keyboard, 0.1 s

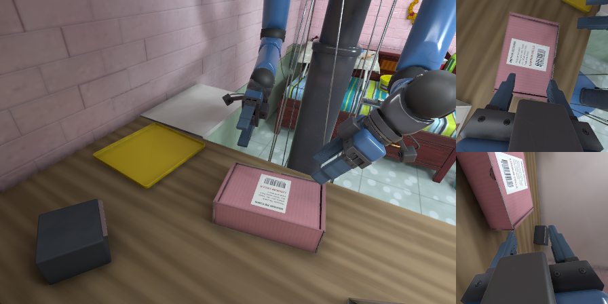R 57 360 585, -28 34 -90, -10 -94 -33, 60. L 211 334 426, -54 82 17, 30 0 95, 60. Base. Camera 1300, 3 58 81, 100 -5 0

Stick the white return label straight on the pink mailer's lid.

esc
